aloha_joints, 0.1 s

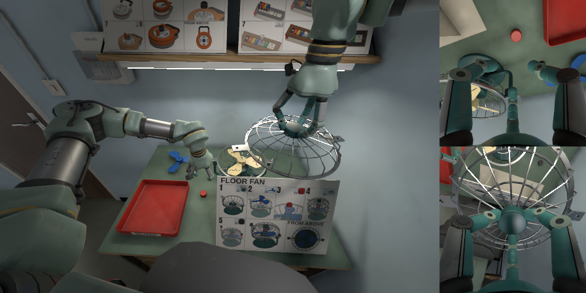R joints 136 21 -115 90 -81 105 -62, 466 -100 1330, 0 -1 -100, -6 -100 1, 41, tips 0 -29 146, 25 13 145, -25 14 145. L joints 97 39 -110 111 -124 82 164, 498 179 1030, 16 -2 -99, -38 92 -8, 56, tips 0 36 147, 31 -18 147, -31 -18 147. Torso joints 497. Base. Head 13 41. Camera 109 20 1541, 74 17 -66, 22 -98 0
[1.687, 0.682, -1.925, 1.943, -2.163, 1.431, 2.856, 0.39, 0.000, 0.036, 0.147, 0.031, -0.018, 0.147, -0.031, -0.018, 0.147, 2.379, 0.371, -2.015, 1.577, -1.411, 1.825, -1.074, 0.29, 0.000, -0.029, 0.146, 0.025, 0.013, 0.145, -0.025, 0.014, 0.145, 0.497, 0.000, 0.000, 0.000, 0.223, 0.711]

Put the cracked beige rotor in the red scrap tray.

[1.819, 0.623, -1.876, 1.918, -2.098, 1.482, 2.805, 0.39, 0.000, 0.036, 0.147, 0.032, -0.018, 0.147, -0.031, -0.018, 0.146, 2.380, 0.370, -2.016, 1.573, -1.411, 1.828, -1.078, 0.18, 0.000, -0.003, 0.134, -0.007, -0.005, 0.125, 0.008, -0.006, 0.123, 0.497, 0.000, 0.000, 0.000, 0.221, 0.710]
